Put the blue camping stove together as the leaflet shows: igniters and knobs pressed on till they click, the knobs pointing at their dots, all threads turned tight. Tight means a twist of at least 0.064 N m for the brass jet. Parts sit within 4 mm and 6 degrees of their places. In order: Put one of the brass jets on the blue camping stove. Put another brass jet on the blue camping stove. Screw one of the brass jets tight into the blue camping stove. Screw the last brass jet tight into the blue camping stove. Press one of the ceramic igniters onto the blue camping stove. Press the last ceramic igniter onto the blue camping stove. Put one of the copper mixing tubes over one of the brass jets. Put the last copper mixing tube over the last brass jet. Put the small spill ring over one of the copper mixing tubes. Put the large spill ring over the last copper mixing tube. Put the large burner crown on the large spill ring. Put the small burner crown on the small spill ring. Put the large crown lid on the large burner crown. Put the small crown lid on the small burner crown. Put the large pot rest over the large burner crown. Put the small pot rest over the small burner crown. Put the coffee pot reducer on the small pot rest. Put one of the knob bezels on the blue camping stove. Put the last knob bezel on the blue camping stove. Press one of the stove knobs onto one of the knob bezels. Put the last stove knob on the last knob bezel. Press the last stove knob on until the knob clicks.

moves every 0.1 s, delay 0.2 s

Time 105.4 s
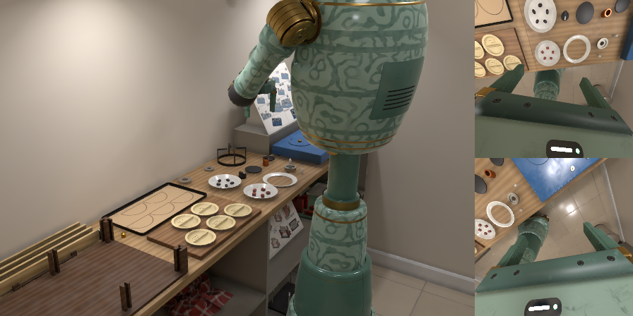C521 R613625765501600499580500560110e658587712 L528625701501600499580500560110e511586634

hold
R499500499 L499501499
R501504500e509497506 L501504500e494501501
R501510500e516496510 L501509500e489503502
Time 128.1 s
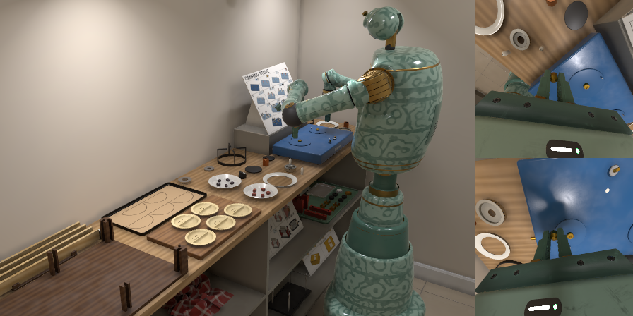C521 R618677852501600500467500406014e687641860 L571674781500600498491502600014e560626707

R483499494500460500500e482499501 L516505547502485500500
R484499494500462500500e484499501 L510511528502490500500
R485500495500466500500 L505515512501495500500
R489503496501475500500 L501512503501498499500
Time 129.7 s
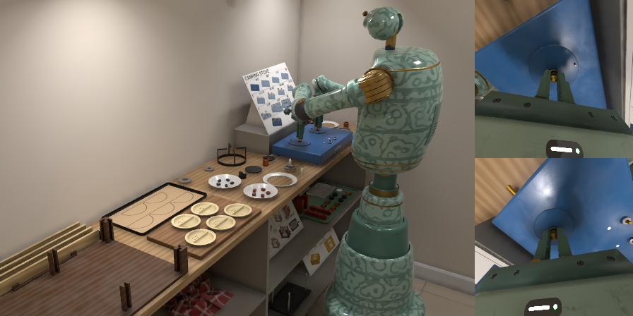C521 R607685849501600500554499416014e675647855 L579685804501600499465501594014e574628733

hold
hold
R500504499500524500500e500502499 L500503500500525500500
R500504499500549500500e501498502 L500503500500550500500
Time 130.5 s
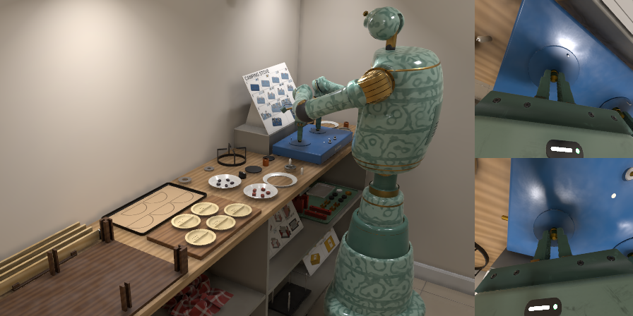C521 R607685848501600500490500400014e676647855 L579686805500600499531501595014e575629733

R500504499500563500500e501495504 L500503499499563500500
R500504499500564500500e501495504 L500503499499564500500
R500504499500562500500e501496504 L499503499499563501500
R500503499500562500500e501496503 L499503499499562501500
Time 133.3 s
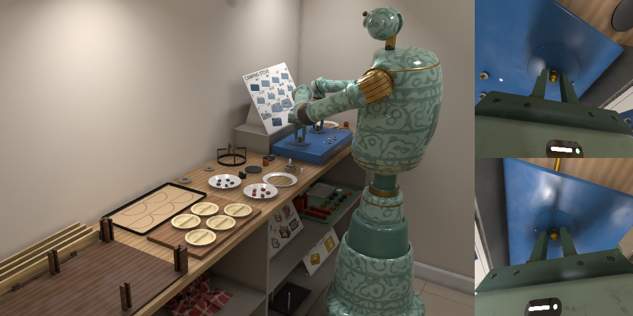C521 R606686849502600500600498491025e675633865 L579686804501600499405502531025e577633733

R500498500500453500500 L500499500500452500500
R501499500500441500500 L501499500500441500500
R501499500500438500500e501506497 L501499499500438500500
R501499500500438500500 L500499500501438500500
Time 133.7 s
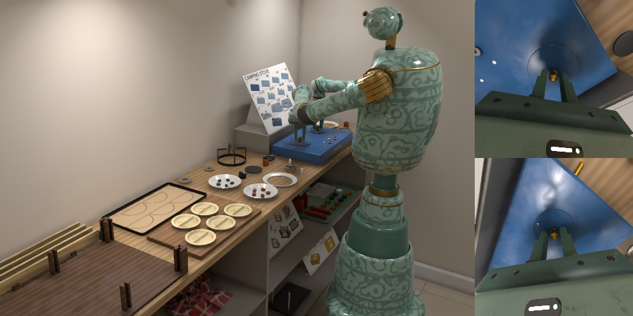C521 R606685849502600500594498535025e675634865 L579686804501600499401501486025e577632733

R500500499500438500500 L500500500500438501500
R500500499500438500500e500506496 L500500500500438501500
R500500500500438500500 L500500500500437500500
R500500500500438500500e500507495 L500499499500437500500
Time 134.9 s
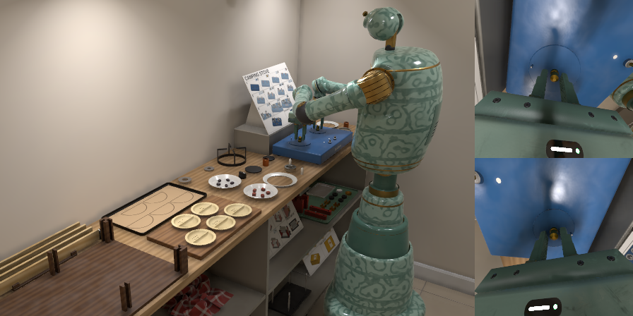C521 R606686849501600500401501511025e676642860 L579686804500600500595500469025e575631732

R500500500500437500500 L500500499500438500500
R501500499500437500500e499508493 L500500500500438500500
R501500500500438500500 L500499500501438500500
R500500499500438500500e498509492 L501499500501437500500
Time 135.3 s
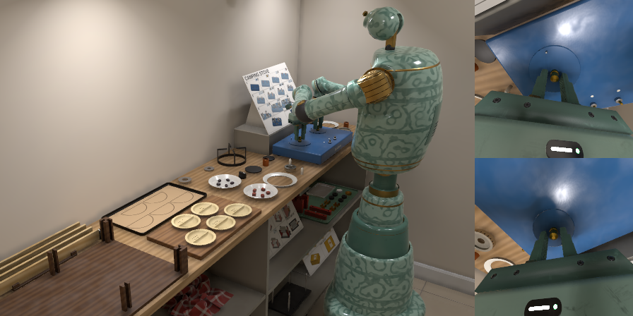C521 R606685849501600500430501429025e676644857 L579686804500600499584500554025e575630732

R500499500501438500500 L501500499500438500500
R500499500500438500500e498510490 L501500499500438500500
R501500500500442500482 L500499500501441500482
R501500499500462500500 L500499500501462500500
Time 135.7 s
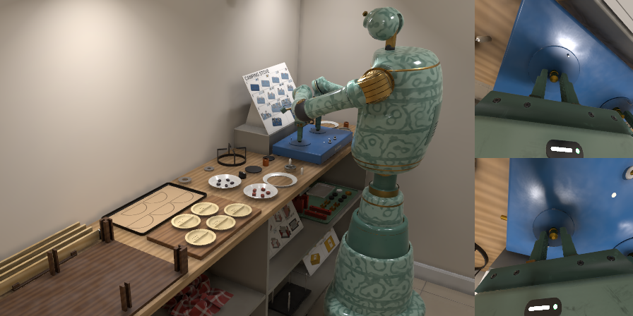C521 R606685849501600500512500401025e675648855 L579686804500600499510501600025e574628732

L500500500500485500500
L500500500
R500500500500504500500 L500500500500505500500
R500500499500525500500e500497503 L500500500500526500500
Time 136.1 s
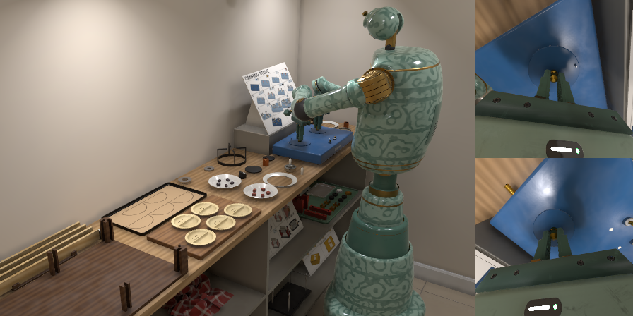C521 R606686848501600500554500416014e675650852 L579686804500600500465500594014e574627732

R500500499500548500500 L500500500500548500500
R500500499500559500500e501492508 L500500500500559500500
R500500500501562500500 L500500500500561500500
R500500499500563500500e501493507 L500500499499563500500
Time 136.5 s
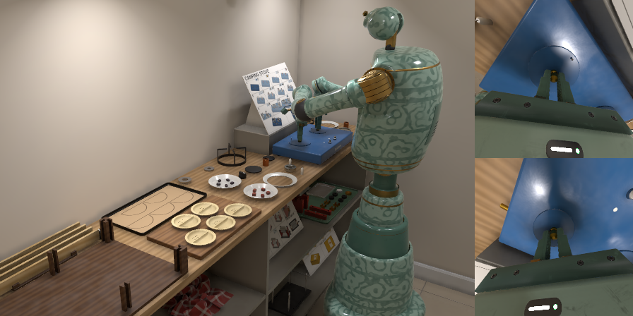C521 R606686848501600500512500401014e675649854 L579686805500600500510500600014e574628732

R500500499500562500500 L500500499499562500500
R500500499501562500500e501493506 L500500499499562500500
R500500499500562500500 L500500499499562501500
R500500499500561500500e500494505 L500500499499562501500
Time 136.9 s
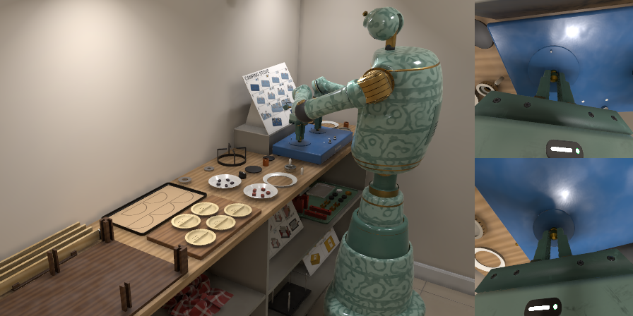C521 R606686849501600500429501429014e676645857 L579686805501600500584499554014e575629732

R500500499500562500500 L499500499499562500500
R500500499500563500500e500495504 L499500499500563500500
R500500499500562500500 L499500499500562501500
R500500499500561500500 L499500499500561501500
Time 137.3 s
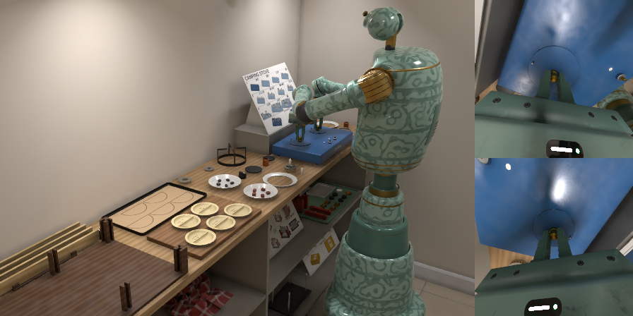C521 R606686849501600500401501511014e676642859 L579686805501600500595499468014e575630732

R500500499500562500500e500494504 L498500499500562501500
R500500499500563500500 L498500499500563501500
R500500499500562500500 L498500499500562501500
R500500499500562500500e500496503 L498500499500562501500
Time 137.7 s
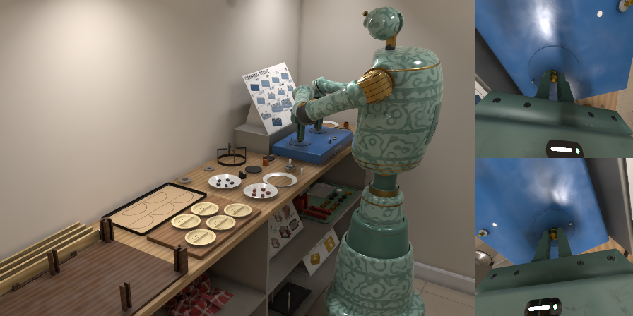C521 R606686849501600500446500584014e676639861 L579686805501600500535500406014e576631732

R500500499500562500500 L498500500500562501500
R500500499500562500500 L498500500500562501500
R500500499500562500500e500496503 L498500500500562501500
R500500499500563500500 L498500500500563500500
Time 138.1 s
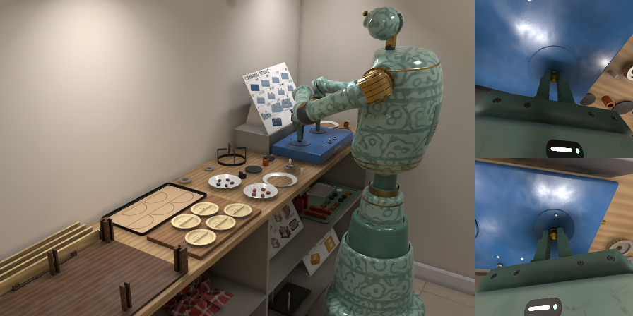C521 R606686849501600500532499595014e676637863 L579686804501600499449500414014e576632732

R500500499500562500500 L498500500500563500500
R500500499500562500500e499496502 L499500501500562500500
R500500499500558500500 L499500501500558500500
R500500499500537500500 L499500501501537500500
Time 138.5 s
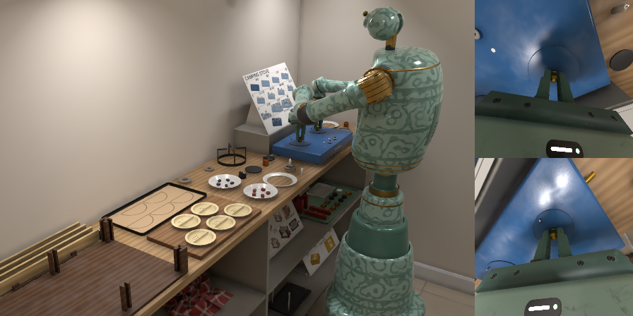C521 R606686849501600500594499534014e676635865 L579686804501600499401501487014e577632732

R500500499500515500500 L499500501501515500500
hold
hold
R500500499500500500511 L499500501500499500511
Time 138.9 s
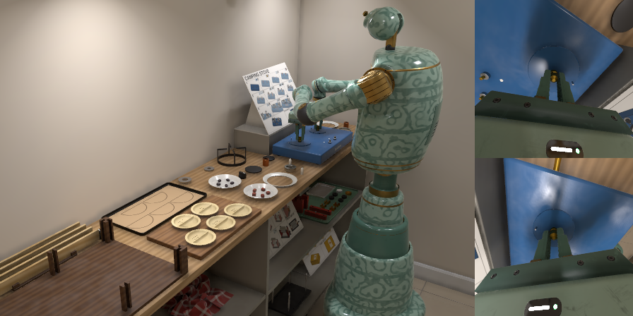C521 R606686849501600500600499490014e676634865 L579686804501600500405501531014e577633732

hold
hold
L501499500501500500500
R500499499500495500500 L501499499501496500500
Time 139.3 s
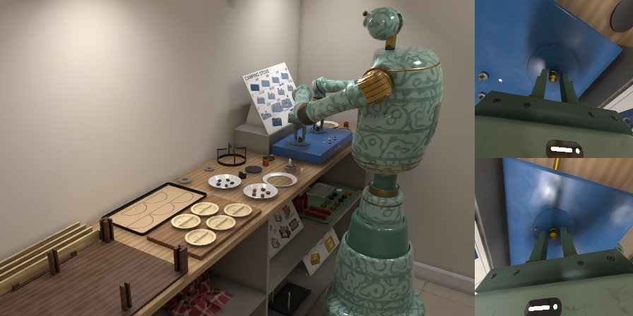C521 R606686848501600500599499490025e676634865 L579686804500600499405501530025e577632733

R500499500500475500500 L501499499500475500500
R500499500500452500500e500505497 L501500500500452500500
R501500500500441500500 L500500500500441500500
R501500500500438500500 L500499500500438500500
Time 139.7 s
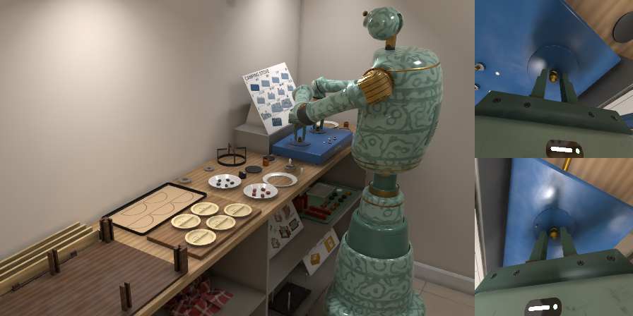C521 R606686848501600500599499513025e676634865 L579686804501600500400501508025e577632732

R500499500501438500500e499505497 L500499500500438500500
R500499500501438499500 L500499500500438500500
R500500499500437499500e499507495 L500500499500438501500e501502499
R500499500500438500500 L500500499500438501500
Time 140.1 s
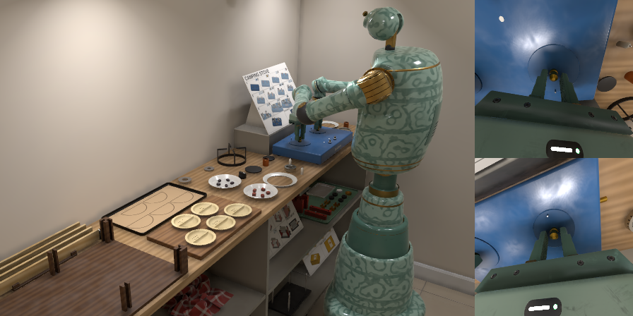C521 R606686848501600500552499585025e676636864 L579686805501600500431500428025e576632732

R501500500500439500500 L501500500501438500500
R501500500500438500500e500506496 L501499500501437500500
R500500500500437500500 L500499499500438500500
R500499499500437500500e499508494 L500499499500437500500
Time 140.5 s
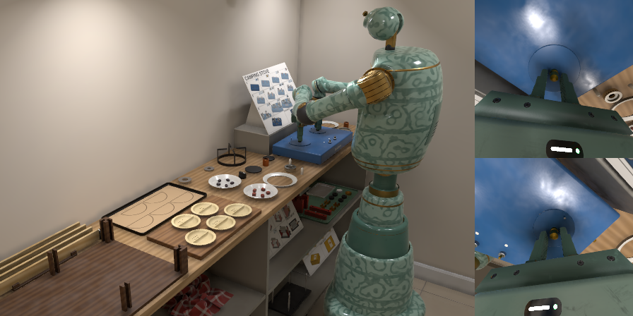C521 R606686849501600500467500594025e676638862 L579686805500600500513500401025e576632732

R500499500500438500500 L500500500500438500500
R500500499500439500500 L501500500500438500500
R500500500500438500500e500507494 L500499500500438500500
R501499500500437500500 L500499500501437500500
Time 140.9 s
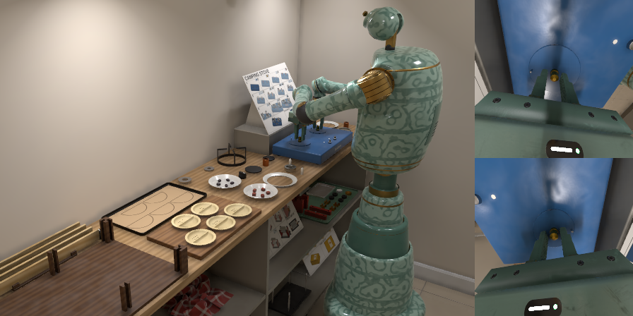C521 R606686848501600500405501533025e676641860 L579686804500600500585500448025e576631732

R501499500501438500500e500508494 L500500499501438500500
R500499500501437500500 L500500499501438500500
R500500499500438500500e499509493 L500499500500438500500
R500500500500438500500 L500499500500437499500
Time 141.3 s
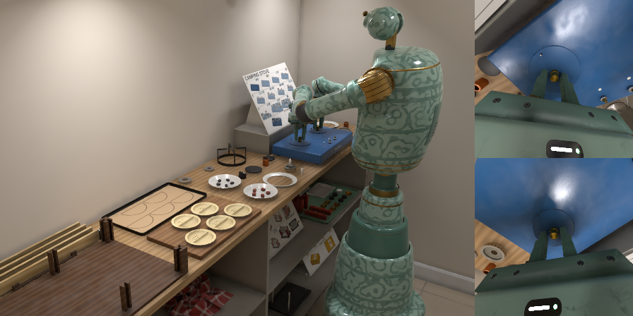C521 R606686848501600500416501446025e676644858 L579686804500600500594500535025e575630732

R501500499500439500500e499509492 L501500500501438500500
R501499500500442500482 L501500499501442500482
R500500499500462500500 L501499499500463500500
R500500500
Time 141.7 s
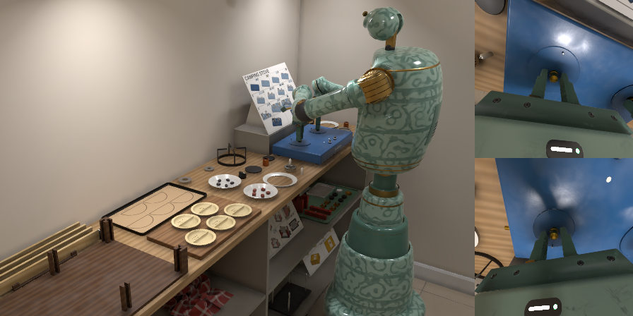C521 R606686848501600500489500401025e676647855 L579686805500600500532500595023e574629732

L500499500500498500500
R500500500500504500500 L500499500500504500500
R500500500500525500500e500498501 L500499500500525500500
R500500499500548500500 L500499500500548500500
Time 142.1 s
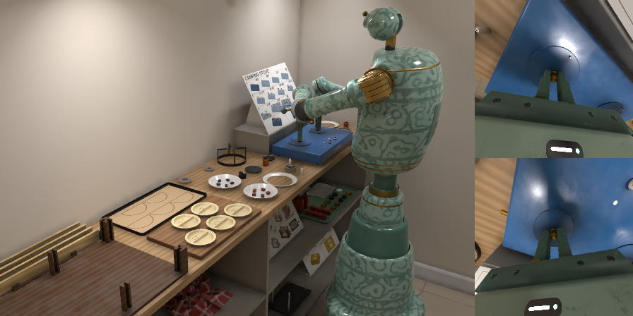C521 R606686848501600500511500401014e676648855 L579686805500600500510500599014e574629732

R500500499501560500500e500493506 L500499499500560500500
R500500499500561500500 L500499499499561500500
R500500500500561500500e500493506 L500499499499561500500
R500500500500562500500 L500499499499562500500
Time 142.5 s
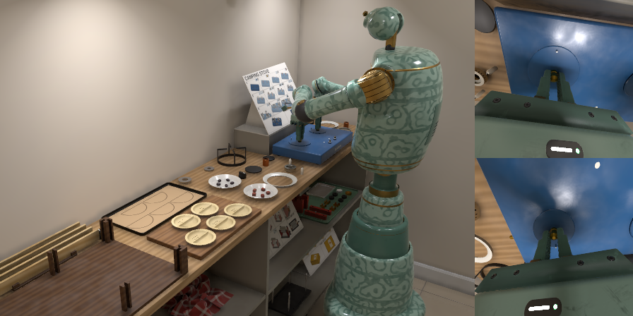C521 R606686848501600500447501415014e676646856 L579686805500600500570499571014e575629732

R500500500501562500500e500494505 L500499499499562500500
R500500500501562500500 L499499499499562500500
R500500500500562500500 L499499499499562501500
R500500500500562500500e500494504 L499499499500562501500
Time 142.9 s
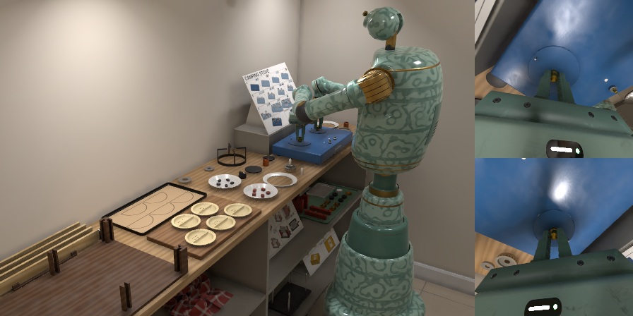C521 R606686848501600500401501488014e676643859 L579686805501600500600499490014e575630732

R500500500500562500500 L499499499500562501500
R500500499500562500500 L498499499499562501500
R500500499500562500500e500495504 L498499499499562501500
R500500499500563500500 L498499499500563501500
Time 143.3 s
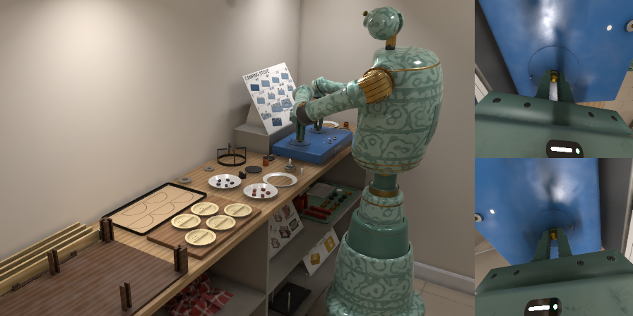C521 R606686848501600500428501570014e676640861 L579686805501600500555500417014e576631732

R500500499500562500500 L498499499500562501500
R500500499500562500500e500496503 L498499500500563501500
R501500499500562500500 L498499500500562501500
R500500499500563500500 L498499500500563501500
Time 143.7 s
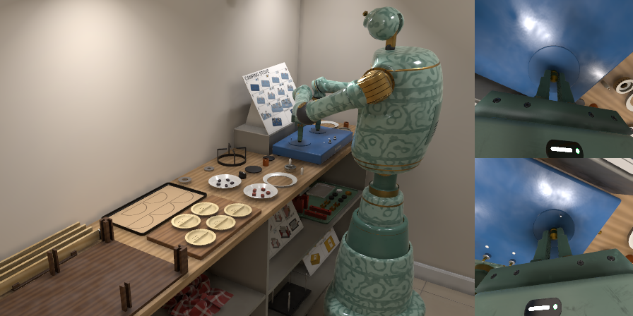C521 R606686849501600500510500600014e676637863 L579686804501600500469500405014e576632732

R500500499500563500500e500496502 L498499500500563501500
R500500499500561500500 L498499500500562501500
R500500498500561500500 L499499501500561500500
R500500498500558500500 L499499501500557500500
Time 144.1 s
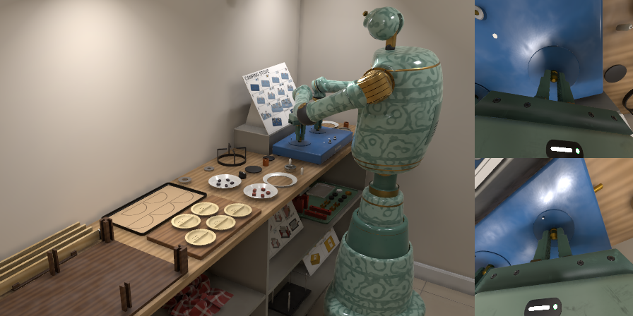C521 R606686849501600500584499554014e676635864 L579686804501600500406501466014e577632732

R500500498500538500500e499499501 L499499501500538501500
R500500498500515500500
hold
L499499501501500500500
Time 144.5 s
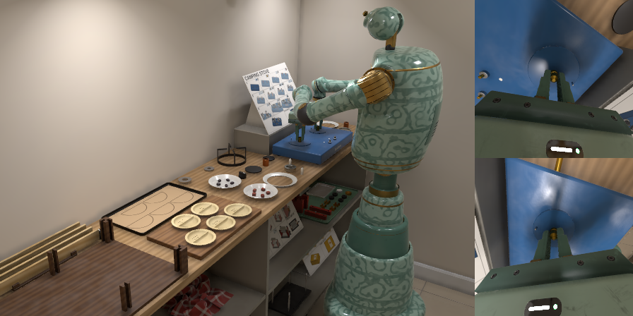C521 R606686849501600500600499491014e676633865 L579686804501600499405501530014e577632732

hold
hold
R500500498500499500510 L499499501500499501511
hold
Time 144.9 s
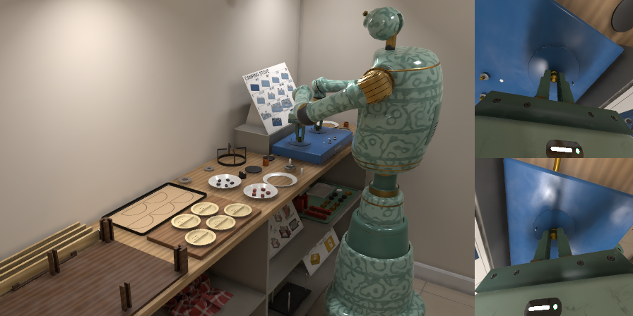C521 R606686849501600500599499490014e676634865 L579686804501600500405501531014e577633732

hold
hold
R500499500500496500500 L501499499501496500500
R500499500500475500500 L501500499501475500500
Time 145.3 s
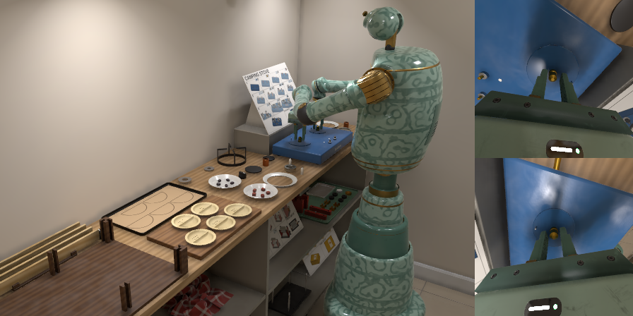C521 R606686848501600500600499490024e676634865 L579686805500600499405500530025e577632733

R500499500500452500500 L501500500500452500500
R501499500500440500500e500506496 L500500500500440500500
R501499500500439499500 L500500500501439500500
R500500499500437499500 L500500499501437500500
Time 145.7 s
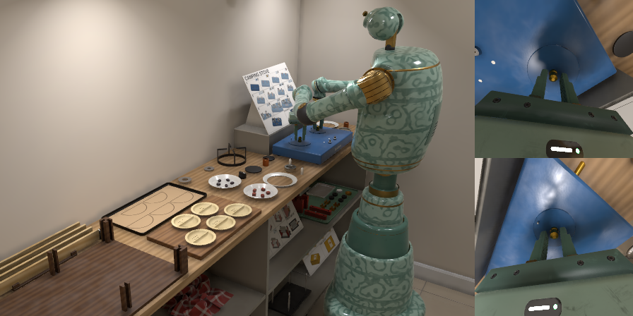C521 R606686848501600500594499535024e676634865 L579686805500600500401500486025e577632732

R500500500500437500500e500506496 L500499499500437500500e501501500
R500500500500439500500 L500499500500439500500
R501500500500438500500 L501499500500438500500
R500499500500438500500e500506496 L501499500500438500500
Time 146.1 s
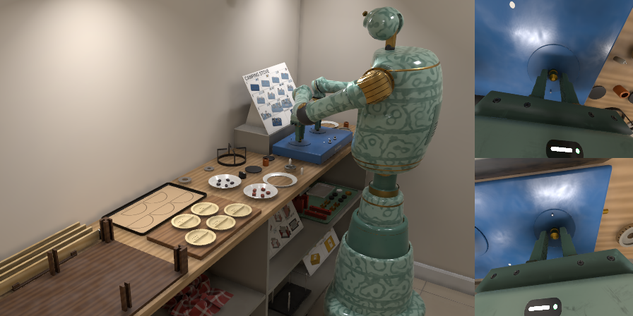C521 R606686848501600500531500595024e676637863 L579686804500600500449500414025e576632732

R500499500500438500500 L500500499500437500500
R500500499500438500500 L500500499500438500500
R500499500500438500500e500507495 L500499499500438500500
R501499500500437500500 L500499500501438500500
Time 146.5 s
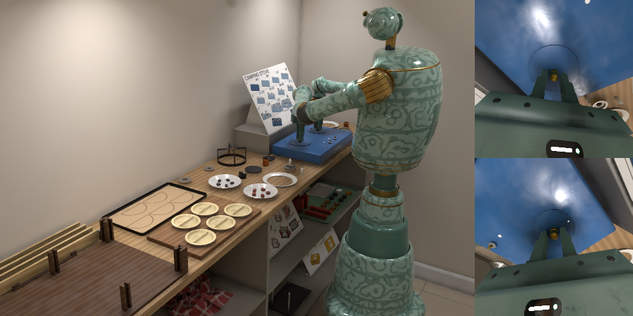C521 R606686848501600500446501584024e676639862 L579686804500600500535500406025e576632732

R501500500500438500500 L500499500501438500500
R500500499501437500500e499507494 L500500500500437500500
R500500499501438500500 L501500499500438500500
R501500500500438500500e499509493 L501499499500437500500
